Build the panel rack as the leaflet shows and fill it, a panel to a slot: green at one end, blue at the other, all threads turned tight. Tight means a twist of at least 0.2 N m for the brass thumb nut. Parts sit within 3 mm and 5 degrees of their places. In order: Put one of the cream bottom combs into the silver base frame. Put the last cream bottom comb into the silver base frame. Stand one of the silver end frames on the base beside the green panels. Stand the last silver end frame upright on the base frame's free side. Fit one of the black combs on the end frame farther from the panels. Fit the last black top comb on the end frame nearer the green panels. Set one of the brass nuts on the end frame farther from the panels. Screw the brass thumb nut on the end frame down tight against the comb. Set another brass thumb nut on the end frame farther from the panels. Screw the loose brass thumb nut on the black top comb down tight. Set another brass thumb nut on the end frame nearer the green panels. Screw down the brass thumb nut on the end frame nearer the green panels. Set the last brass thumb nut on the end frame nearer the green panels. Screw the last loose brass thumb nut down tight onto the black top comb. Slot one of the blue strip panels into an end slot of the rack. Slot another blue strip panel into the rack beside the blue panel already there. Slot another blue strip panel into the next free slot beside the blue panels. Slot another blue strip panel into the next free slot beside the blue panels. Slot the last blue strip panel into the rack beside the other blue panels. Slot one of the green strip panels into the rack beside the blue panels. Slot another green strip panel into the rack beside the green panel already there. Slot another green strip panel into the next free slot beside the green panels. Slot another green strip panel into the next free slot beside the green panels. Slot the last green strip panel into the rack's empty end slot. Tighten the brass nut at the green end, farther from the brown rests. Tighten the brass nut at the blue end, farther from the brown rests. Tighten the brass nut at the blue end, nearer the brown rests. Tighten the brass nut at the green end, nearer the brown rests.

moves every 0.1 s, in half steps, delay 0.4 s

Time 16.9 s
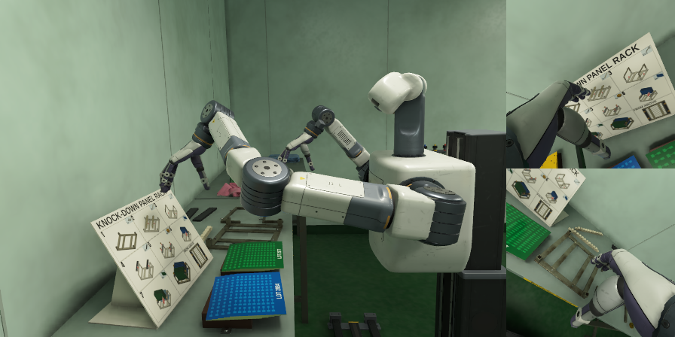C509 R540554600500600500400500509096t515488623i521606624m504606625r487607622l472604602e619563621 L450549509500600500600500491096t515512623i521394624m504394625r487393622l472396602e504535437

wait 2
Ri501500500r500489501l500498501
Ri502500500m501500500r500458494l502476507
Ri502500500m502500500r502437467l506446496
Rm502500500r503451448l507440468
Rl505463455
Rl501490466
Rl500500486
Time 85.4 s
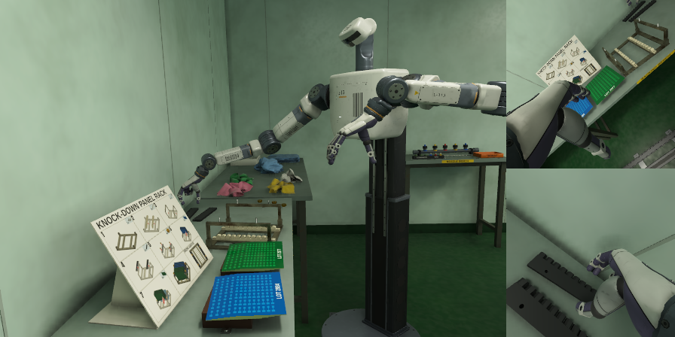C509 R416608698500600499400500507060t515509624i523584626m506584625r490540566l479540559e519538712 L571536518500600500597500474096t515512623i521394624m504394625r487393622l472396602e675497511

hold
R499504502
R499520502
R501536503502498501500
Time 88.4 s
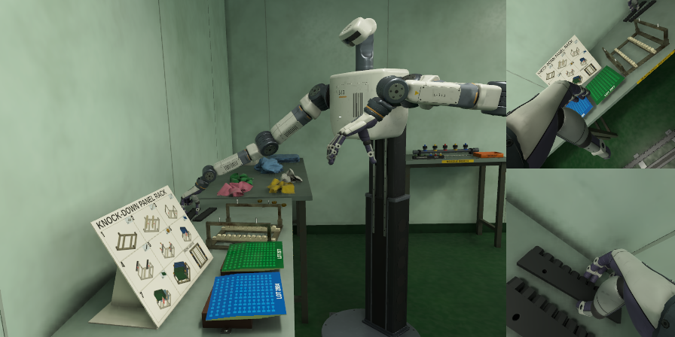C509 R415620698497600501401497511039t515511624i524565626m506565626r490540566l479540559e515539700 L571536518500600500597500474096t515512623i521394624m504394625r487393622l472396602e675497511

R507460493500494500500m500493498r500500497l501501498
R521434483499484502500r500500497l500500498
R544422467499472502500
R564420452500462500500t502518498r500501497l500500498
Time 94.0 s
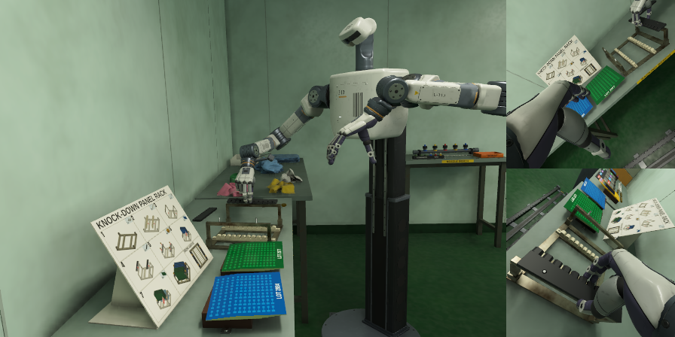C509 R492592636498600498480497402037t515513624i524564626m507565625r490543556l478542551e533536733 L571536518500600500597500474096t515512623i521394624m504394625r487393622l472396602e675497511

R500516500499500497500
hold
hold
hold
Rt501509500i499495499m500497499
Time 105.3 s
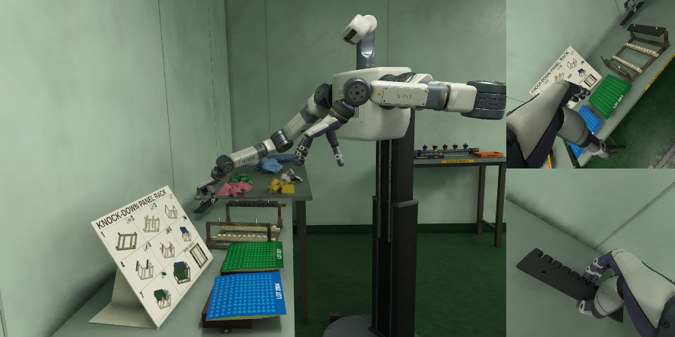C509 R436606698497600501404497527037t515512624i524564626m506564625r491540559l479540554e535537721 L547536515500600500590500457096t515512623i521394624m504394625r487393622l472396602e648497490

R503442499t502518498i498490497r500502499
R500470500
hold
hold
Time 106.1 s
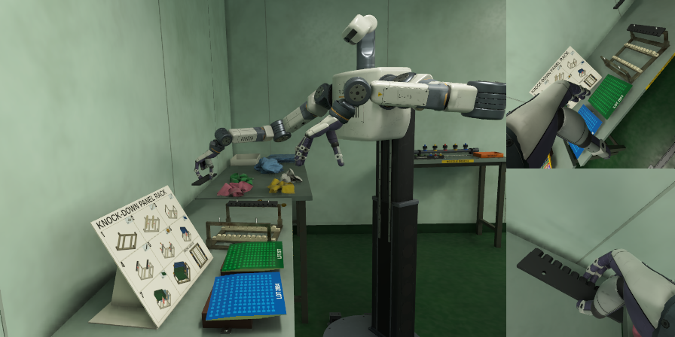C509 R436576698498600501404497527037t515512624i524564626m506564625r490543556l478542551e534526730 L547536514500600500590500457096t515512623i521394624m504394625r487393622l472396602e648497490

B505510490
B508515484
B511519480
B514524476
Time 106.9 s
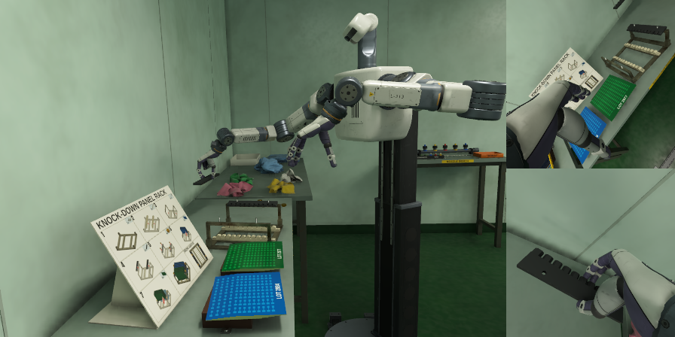C509 R439576699498600501405497532037t515512624i524564626m506564625r490543556l478542551e538526727 L540536511500600500588500452096t515512623i521394624m504394625r487393622l472396602e641497482

B519548457
B519553453
B519558450
B518560449
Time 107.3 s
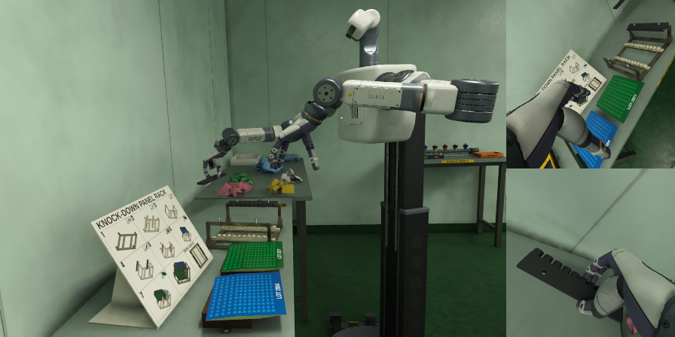C509 R446576702498600501409498542037t515512624i524564626m506564625r490543556l478542551e548526719 L527536503500600500582500443096t515512623i521394624m504394625r487393622l472396602e625497464

B516564446
B513568444
B511570443
B508571443
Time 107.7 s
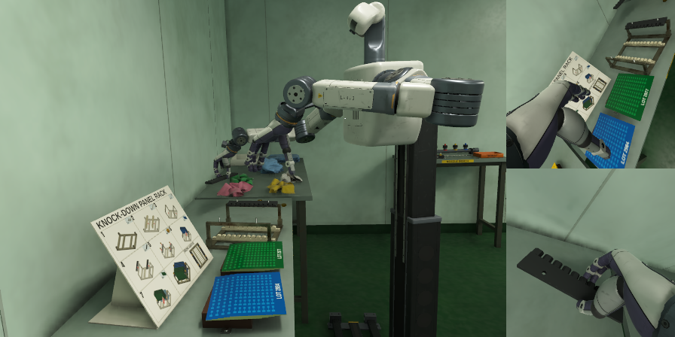C509 R460576701498600501416497555037t515512624i524564626m506564625r490543556l478542551e562526704 L510536492500600500573500431096t515512623i521394624m504394625r487393622l472396602e602497441

B505573442
B502573442
B499571443
B496568445
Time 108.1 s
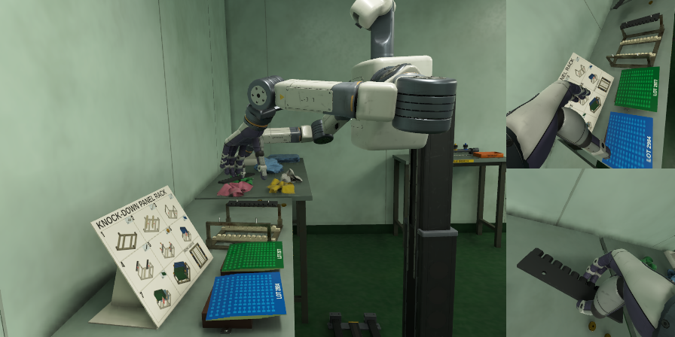C509 R480576696498600502427497568037t515512624i524564626m506564625r490543556l478542551e580526682 L494536482500600500560500420096t515512623i521394624m504394625r487393622l472396602e575497416

B492567445
B490564447
B488561449
B486556453
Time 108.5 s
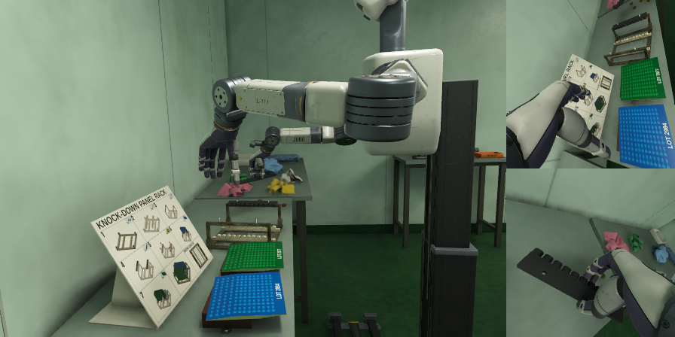C509 R505576686499600502440497580037t515512624i524564626m506564625r490543556l478542551e600526655 L481536472500600500545500411096t515512623i521394624m504394625r487393622l472396602e548497394

B486552455
B486546458
B485541462
B485536466
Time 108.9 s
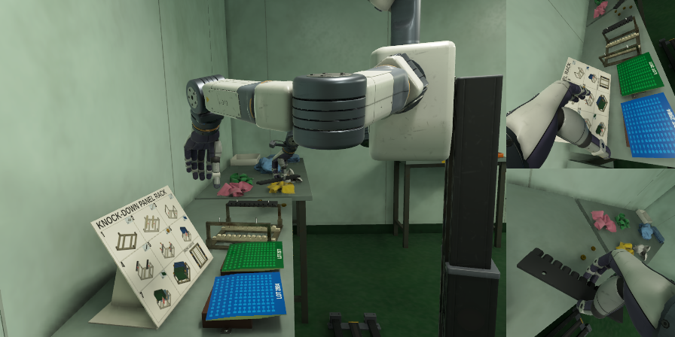C509 R531576673499600502454497589037t515512624i524564626m506564625r490543556l478542551e620526626 L473536466500600500530500405096t515512623i521394624m504394625r487393622l472396602e526497377

B486532470
B488527474
B490522478
B491517483
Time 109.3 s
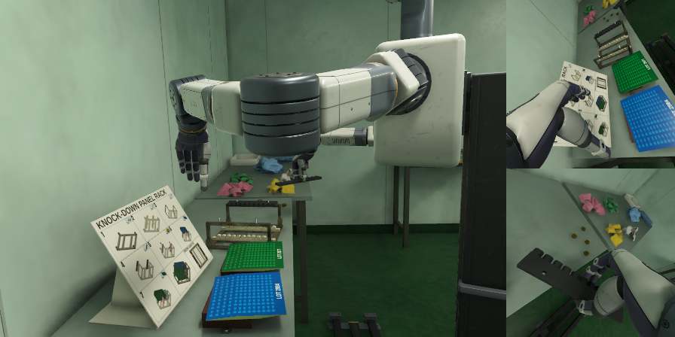C509 R552576660499600503465497594037t515512624i524564626m506564625r490543556l478542551e635526602 L469536463500600500518500402096t515512623i521394624m504394625r487393622l472396602e509497367

B493512488
B497507493
hold
hold
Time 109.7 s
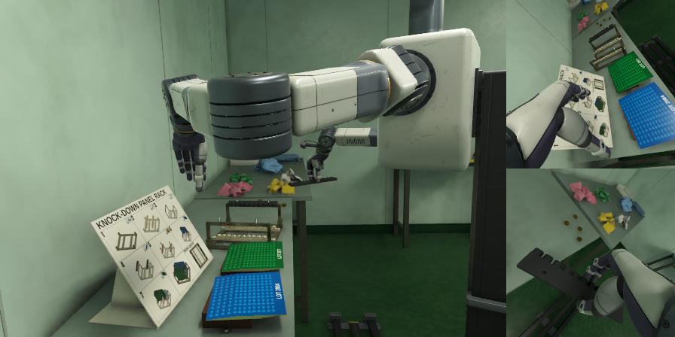C509 R566576652500600503473497596037t515512624i524564626m506564625r490543556l478542551e644526586 L467536461500600501510501401096t515512623i521394624m504394625r487393622l472396602e500497362

hold
R500500500
hold
hold
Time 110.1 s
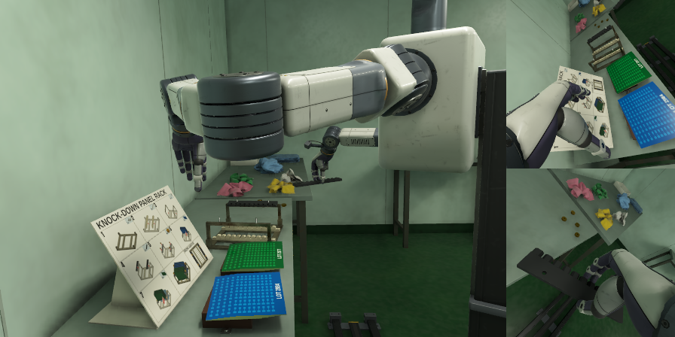C509 R569576650500600503474497597037t515512624i524564626m506564625r490543556l478542551e647526581 L467536461500600501508500400096t515512623i521394624m504394625r487393622l472396602e497497361

hold
hold
R497500498
R479500481500504500500
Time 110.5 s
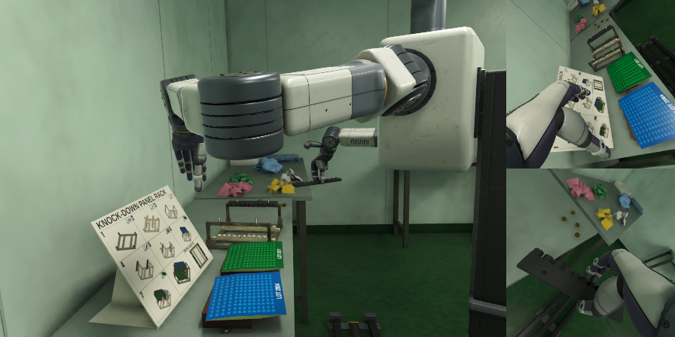C509 R569576650500600503474497597037t515512624i524564626m506564625r490543556l478542551e647526581 L467536461500600500508500400096t515512623i521394624m504394625r487393622l472396602e497497361

R455502462500508500500
R428504439500512500500
R413506426500514500500
R404506420500514500500
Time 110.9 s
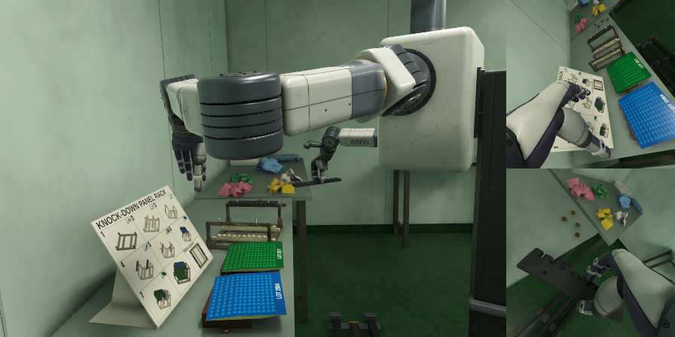C509 R568576649500600502475498597037t515512624i524564626m506564625r490543556l478542551e647526581 L467536461500600500508500400096t515512623i521394624m504394625r487393622l472396602e497497361

R403508419500514500500
R404508417500516500500i499489496
R402506416500516500500e402528477
R401506418500516500500e400520473
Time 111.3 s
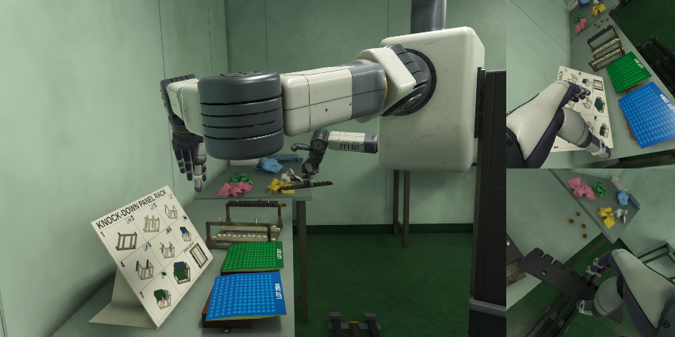C509 R554577637500600503483497598037t515512624i524564626m506564625r490543556l478542551e638532579 L467536461500600500508500400096t515512623i521394624m504394625r487393622l472396602e497497361

R401506418500514500500e397518466
R402508416500516500500e396514461
R404506417500516500500
R404506417500516500500
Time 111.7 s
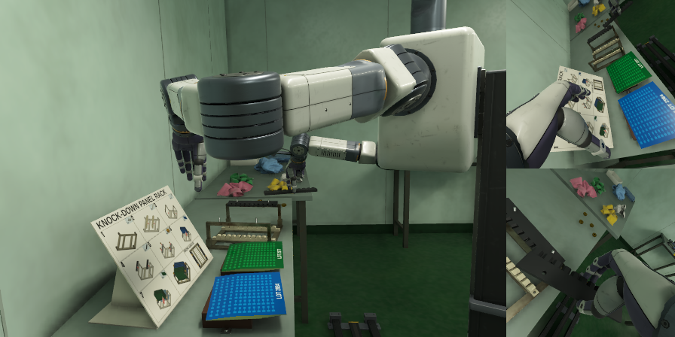C509 R535579621500600503494497600037t515512624i524563626m506564625r490543556l478542551e620540575 L467536461500600500508500400096t515512623i521394624m504394625r487393622l472396602e497497361

R404506417500514500500
R402508416500514500500
R403508419500516500500
R408510422500514500500
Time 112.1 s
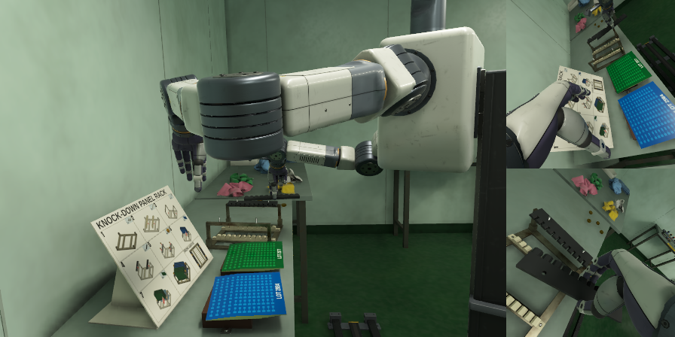C509 R515580604500600503505497600037t515512624i524563626m506564625r490543556l478542551e599543567 L467536461500600500508500400096t515512623i521394624m504394625r487393622l472396602e497497361

R416514428500512500500e407456434
R440524447500510500500e432458451
R465530469e457468471
R486524488e482486488
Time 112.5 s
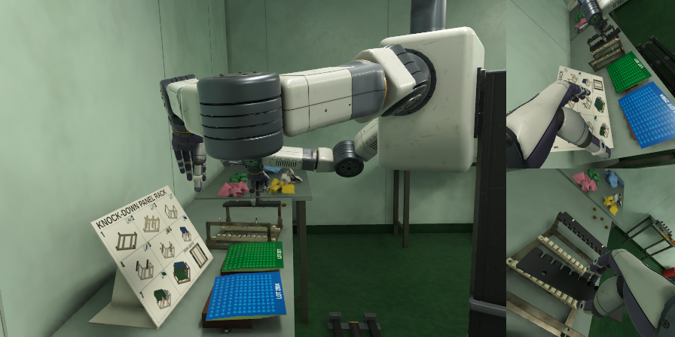C509 R496582588501600503515497599037t515512624i524563625m506564625r490543556l478542551e577540555 L467536461500600500508500400096t515512623i521394624m504394625r487393622l472396602e497497361

R495510497499500502500
hold
hold
hold
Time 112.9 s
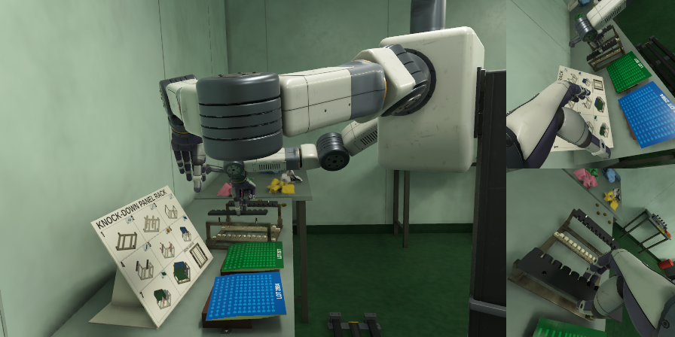C509 R485587578501600503521497598037t515512624i524563625m506564625r490543556l478542551e563533544 L467536461500600500508500400096t515512623i521394624m504394625r487393622l472396602e497497361

R503502509499502502500
R505504518498504503500
R506502516e505496513
R503500507
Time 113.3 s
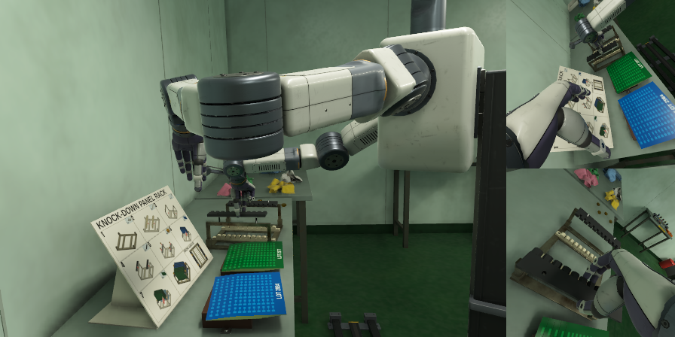C509 R484587578501600503521497598037t515512624i524563625m506564625r490543556l478542551e562532543 L467536461500600500508500400096t515512623i521394624m504394625r487393622l472396602e497497361

hold
hold
Rt503518498i498489497
hold
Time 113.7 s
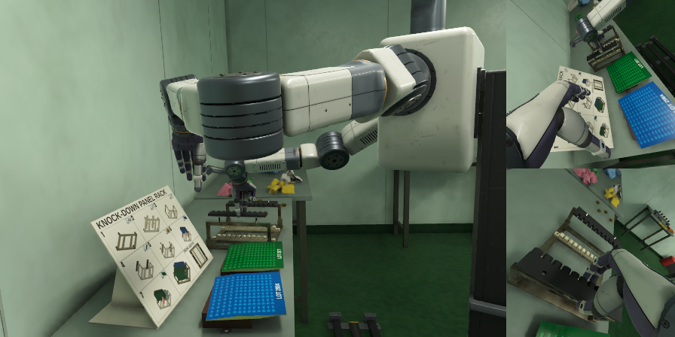C509 R485588580499600502523499597037t515512624i524563625m506564625r490543556l478542551e562532545 L467536461500600500508500400096t515512623i521394624m504394625r487393622l472396602e497497361

R500500500
R501510498
R499518497502498501500
R499516497
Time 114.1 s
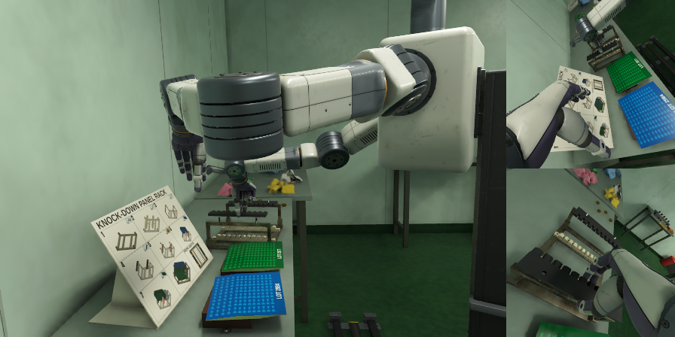C509 R485588580499600502523499597037t515512624i524563626m506564625r490543556l478542551e563531545 L467536461500600500508500400096t515512623i521394624m504394625r487393622l472396602e497497361

hold
hold
hold
R502502501498498499500e505500511
